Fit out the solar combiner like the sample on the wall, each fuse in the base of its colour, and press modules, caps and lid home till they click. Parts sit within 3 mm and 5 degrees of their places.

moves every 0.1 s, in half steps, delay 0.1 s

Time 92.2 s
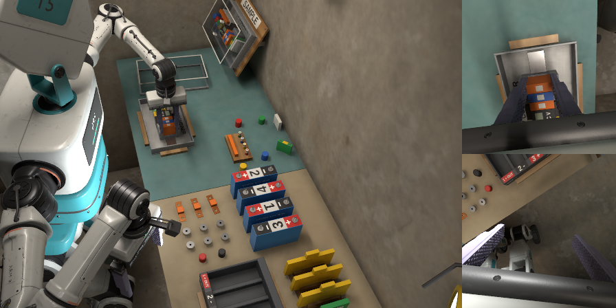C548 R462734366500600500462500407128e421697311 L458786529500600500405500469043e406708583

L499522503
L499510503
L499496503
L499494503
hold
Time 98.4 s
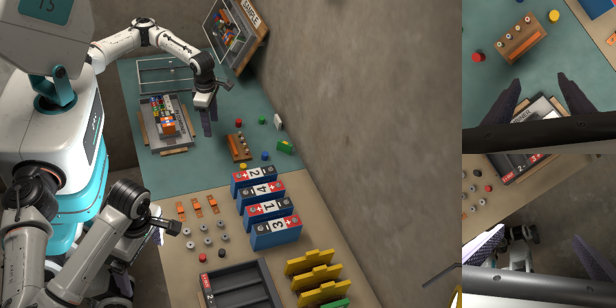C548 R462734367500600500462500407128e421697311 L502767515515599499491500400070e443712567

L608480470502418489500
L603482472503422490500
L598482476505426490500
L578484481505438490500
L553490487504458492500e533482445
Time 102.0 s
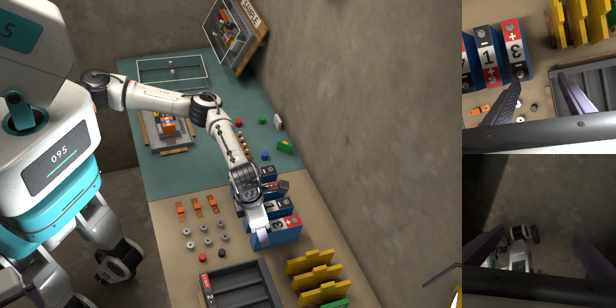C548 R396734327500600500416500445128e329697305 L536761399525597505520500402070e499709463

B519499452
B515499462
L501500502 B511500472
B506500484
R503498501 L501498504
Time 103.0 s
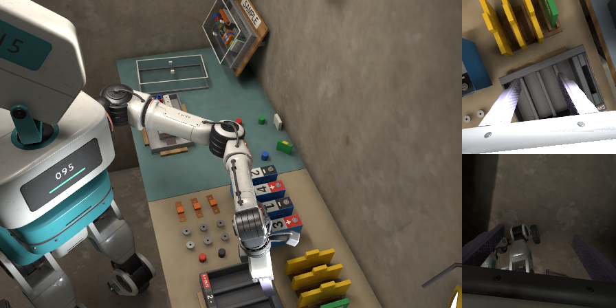C548 R394734319500600500411500454128e329697302 L540761377526597502510500400070e509709450

R503500501 B515501550
B517501556
B518501562
L501500502 B520501568
B521501573
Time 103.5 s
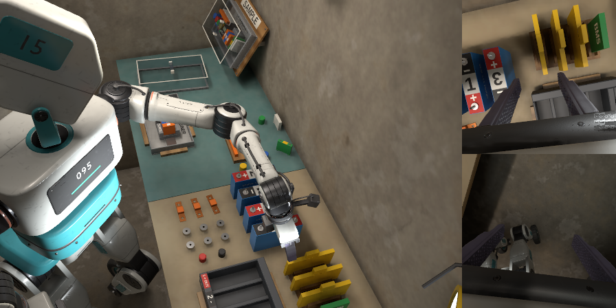C548 R425734318500600500423500436128e368697287 L555761406525597507530500405070e509709472

B522502576
B523502578
R501500502 B523502580
B523502580
B523501578
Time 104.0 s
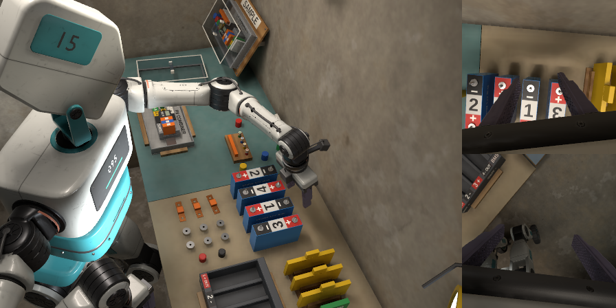C548 R467735329500600500445500416128e423697282 L565761452521597514557500418070e501709501

B522501576
B521502573
B520502568
B519501563
B517500557
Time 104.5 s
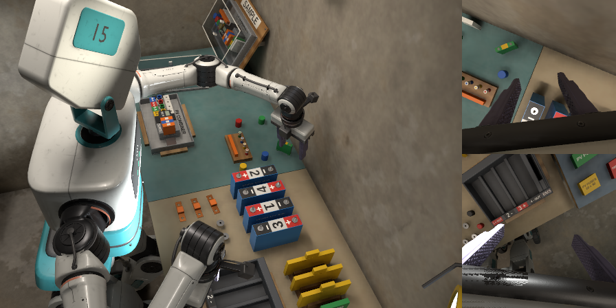C548 R502734349500600500471500404128e471697291 L562761495516597520578499437070e488709524

R499500498 B514500550
B512501542
L499498498 B510501533
B507500525
R499500498 B505500516
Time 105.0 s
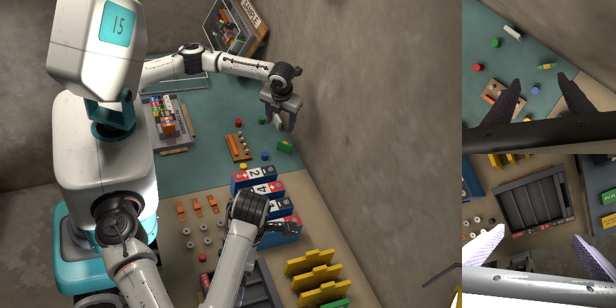C548 R520734366500600500487500401128e496697302 L555761519513597522587500451070e478709534

R497500497 L501498497
hold
hold
hold
hold
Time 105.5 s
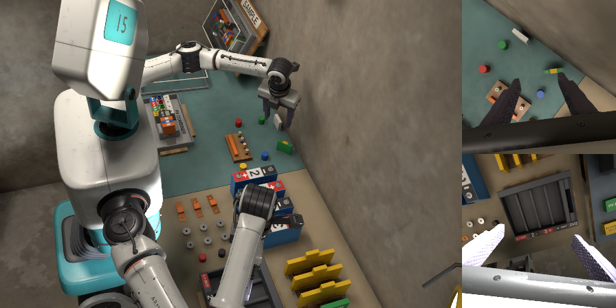C548 R521735367500600500489500401128e497697303 L554761521512597523588500453070e477709534

L506512500
L515524499
L527546498500502500500
L536562499
L539564501
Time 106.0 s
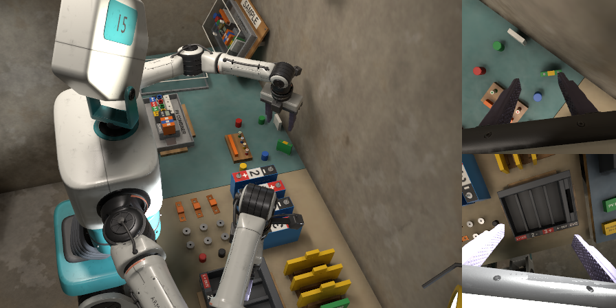C548 R521734367500600500489500401128e497697303 L558769521512597522588500452070e480712530

L536558499500502500500
L526540501
L513522501
L506508500
L502502499
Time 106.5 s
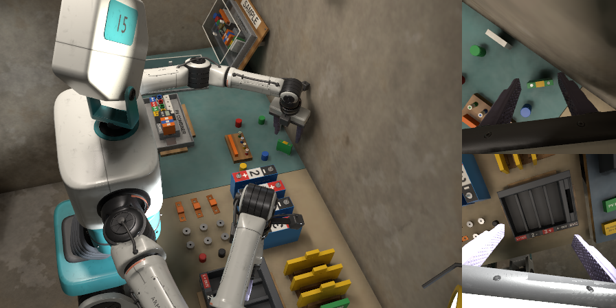C548 R521734367500600500489500401128e498697303 L565780521512597522587500451070e484716523

hold
hold
L498522501
L496544500
L498548501
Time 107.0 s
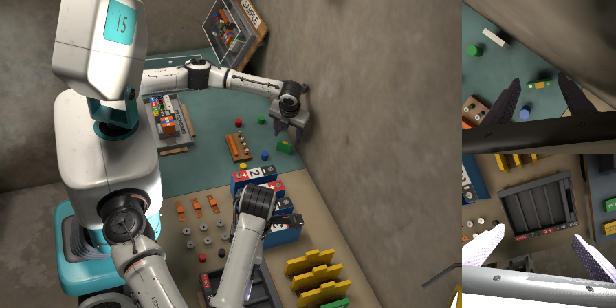C548 R521735367500600500489500401128e497697303 L565785521512597522587500451070e484718523

L500540500
L499528498
L500516500501500497477
hold
L500502500500500500500
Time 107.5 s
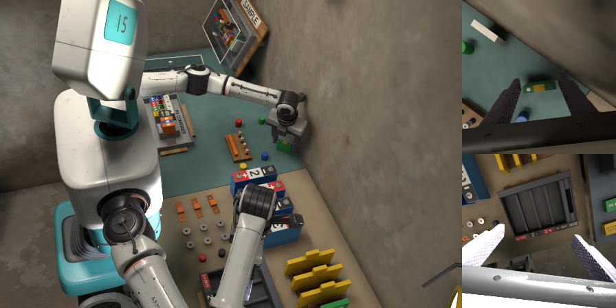C548 R521734367500600500489500401128e497697303 L565791521513596523587499451070e483722523

hold
hold
hold
L500496500
L500486500
L496472500500502500500e495480515
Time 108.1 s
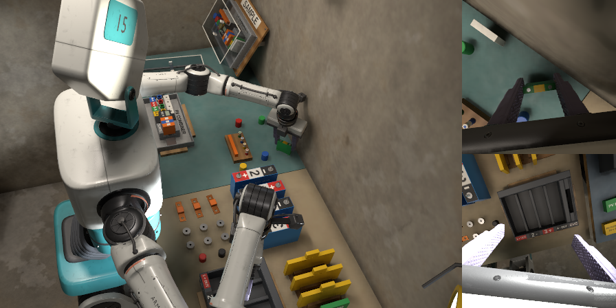C548 R521735367500600500489500401128e497697303 L565791521513597523587500451055e483721523

L479460501500514500500
L460454502500528500500
L433464504498544501500
L411476501499558503500
L398484502501566502500
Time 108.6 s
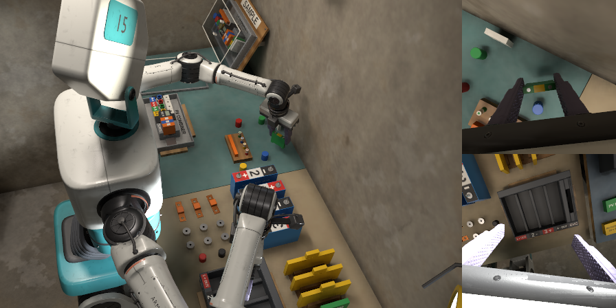C548 R521735367500600500489500401128e497697303 L551780522521596517567499426055e469718541

L394488501501568502500
L393488499499568503500
L391488500499570503500e389480552
L391488500499570503500e389476541
L391490500501570502500e388474531
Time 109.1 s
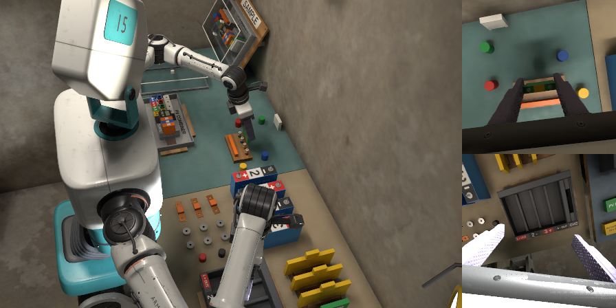C548 R521734367500600500489500401128e497697303 L524777522527596504514500401055e438714558

L391490500501570502500e386474521
L389490501499570503500e385472511
L389490501499570503500e388464503
L389490501501570502500
L391488500500570500500
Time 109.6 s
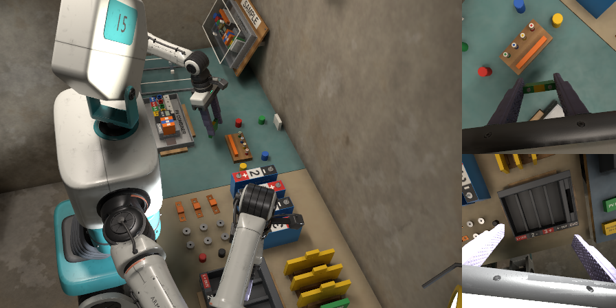C548 R521735367500600500489500401128e498697303 L494774522523596487450500413055e407705560

L389488501500570500500
L390490503501568502500
L397496504501564502500
L420516504499550503500
L446536503499534503500
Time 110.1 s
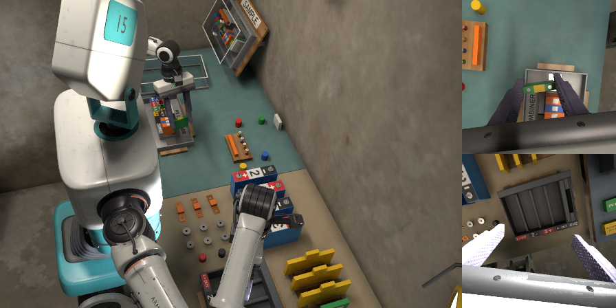C548 R521734367500600500489500401128e498697303 L465772523512596477409501459055e383697552

L473552502500518500500
L492560501
L500546500
L503528501
hold
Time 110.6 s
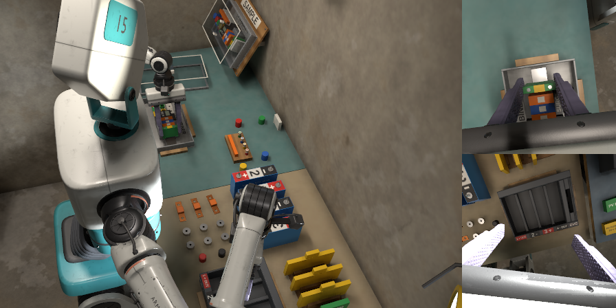C548 R521735367500600500489500401128e498697303 L460785523508596475405500470055e384697552

L500502500
L500500500
hold
hold
L497502503
L495504508
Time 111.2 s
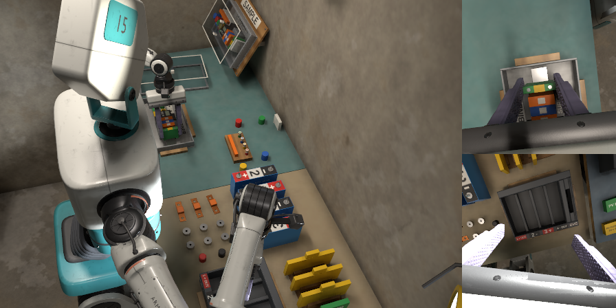C548 R521735367500600500489500401128e498697303 L460786523509596475405501470055e384697552

L496508506
L499514503
L501518502
L500524500
L500530500500500500500
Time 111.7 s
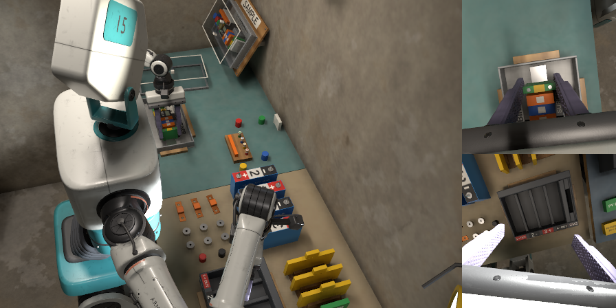C548 R521735367500600500489500401128e498697303 L459788524509596475405501469055e384696553

L501532497
hold
L499524498
L499510498
L498498501500500500490
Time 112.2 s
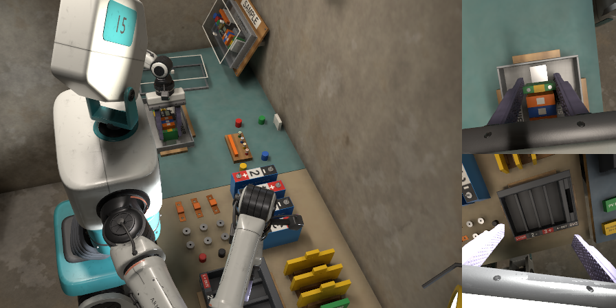C548 R521735367500600500489500401128e497697303 L459789524508597475405500469055e385697553

L498496501
hold
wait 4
L498494501500500500510
hold
hold
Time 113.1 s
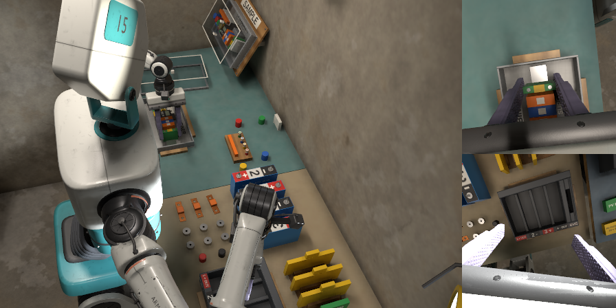C548 R521734367500600500489500401128e498697303 L459789524508596475405500469055e385697553

hold
L500496500
hold
L500494500
L500480500
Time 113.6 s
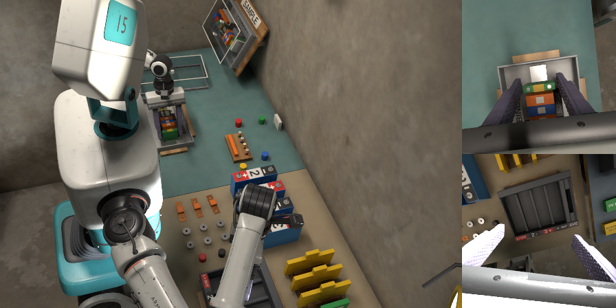C548 R521735367500600500489500401128e498697303 L459788524508596475405500469065e384696553

L507462502500498500500
L519448506500492500500
L543454512501480502500
L573474520503468501500
L595492526503460501500
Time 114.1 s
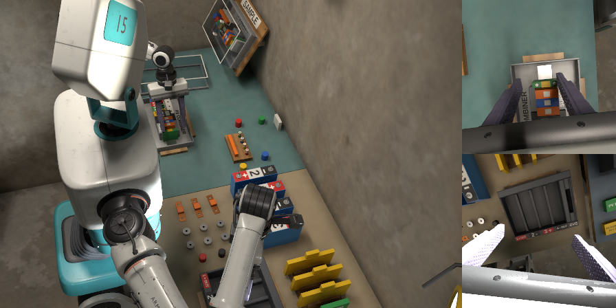C548 R521734367500600500489500401128e498697303 L466777526510597477409500459065e388699555

L605500529503454501500
L607504530503452501500
L607508530503450501500e592530519
L610508532503450501500
L608506532503450501500
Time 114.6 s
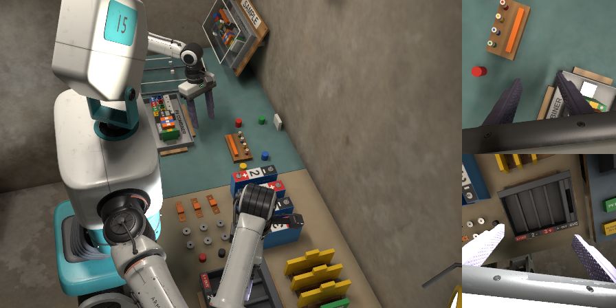C548 R521734367500600500489500401128e498697303 L495778534517597485436499424065e414708561

L606508531503452501500
L606508533503452501500
L606506533503450501500
L608506532503450501500e596510477
L606508531503452501500e601504469
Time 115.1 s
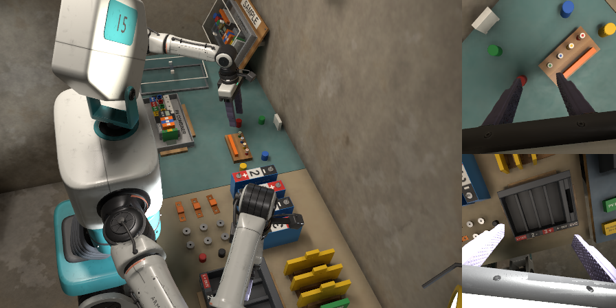C548 R521735367500600500489500401128e498697303 L525780542519598495477499403065e441714557

L606508533503452501500
L604506532502452499500
L599506531502454499500
L581506528503462501500
L553504516502474499500
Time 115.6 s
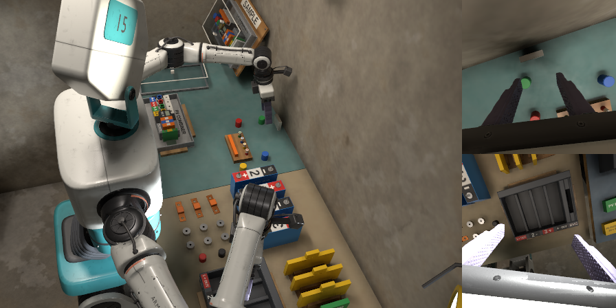C548 R521734367500600500489500401128e497697303 L553782550517599503521499402065e469714541

L528502511502486499500
L509500507
hold
hold
hold
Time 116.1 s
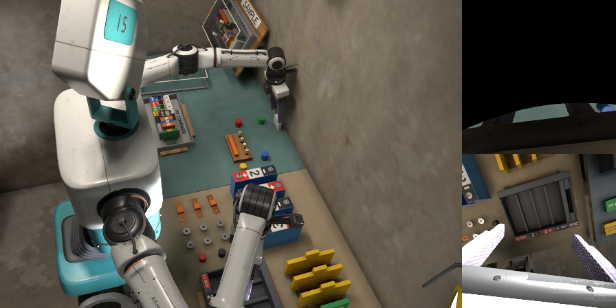C548 R521735367500600500489500401128e497697303 L558782552516599505530500405065e473714538

hold
L501522502499502498500
L500540504499504498500
L499544503
L500536500
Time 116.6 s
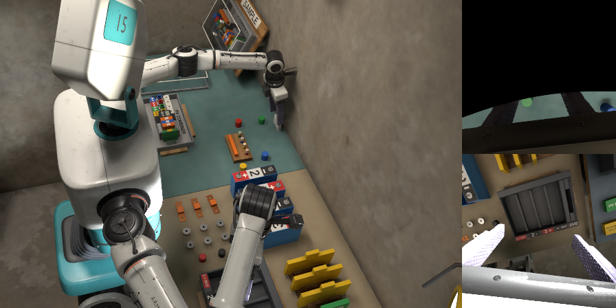C548 R521735367500600500489500401128e497697303 L558788552517598505529500404065e473717537

L500524500
L500514500500500500476
hold
hold
hold
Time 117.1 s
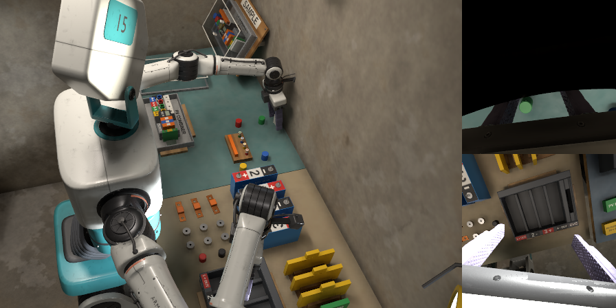C548 R521735367500600500489500401128e497697303 L558793552517598505529500404065e473719536

hold
hold
L500498500
L500486500
L497472499500498500500
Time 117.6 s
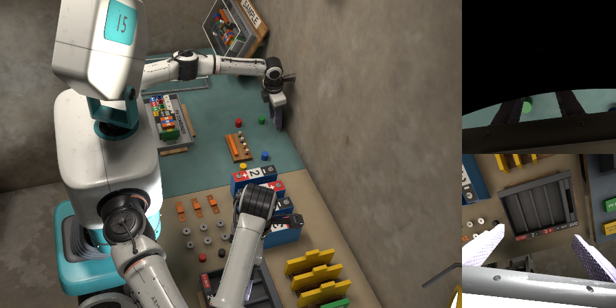C548 R521735367500600500489500401128e497697303 L558792552517598505529500404049e473718537

L479460495500490500500e475478531
L456456486500478500500
L430464477500464500500
L408476470498452501500
L396484468498446501500
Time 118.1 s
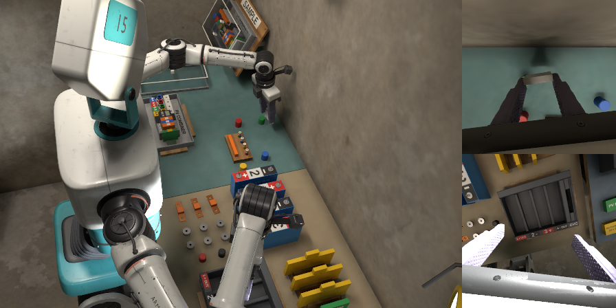C548 R521735367500600500489500401128e498697303 L544782548516598510553500415049e458714549

L392486468497446503500
L391486466497446503500
L391486466499444503500e437488526
L394486467498444501500
L394486467498444501500
